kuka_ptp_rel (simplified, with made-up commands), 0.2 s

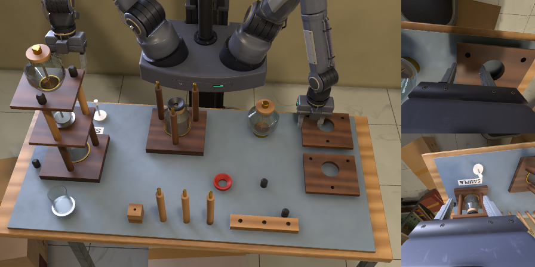R joints -52 -33 -54 117 -48 71 7, 315 -399 238, 26 0 -96, 0 100 0, 72. L joints -6 27 -45 122 5 27 -38, 325 376 43, 0 0 -100, 0 100 0, 52. Torso joints 505. Base. Camera 1317 86 1280, -60 -5 -80, -7 100 0

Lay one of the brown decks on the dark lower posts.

L: PTP_REL {A1 -8.97, A2 -5.49, A3 -6.23, A4 -0.15, A5 -5.31, A6 6.36, A7 5.62}
L: GRIP(42.5)
